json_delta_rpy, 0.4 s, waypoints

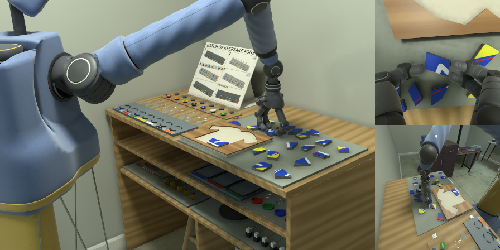R 664 -669 879, 2 3 -100, 61 79 3, 52, tips 0 -38 161, 15 36 163, -15 37 163. Base. Camera -1140 -1144 1579, 85 40 -33, 41 -91 -7

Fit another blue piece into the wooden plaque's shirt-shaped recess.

{"arm": {"position": {"x": 1.0, "y": -0.9, "z": -1.2}, "grip": 0.26, "thumb": {"thumb_x": 0.0, "thumb_y": 6.0, "thumb_z": -2.0}, "index": {"index_x": 0.0, "index_y": -5.3, "index_z": -2.8}, "middle": {"middle_x": 0.0, "middle_y": -5.3, "middle_z": -2.8}}, "base": {"forward": -0.1, "left": 0.2, "turn_left": 0.0}}
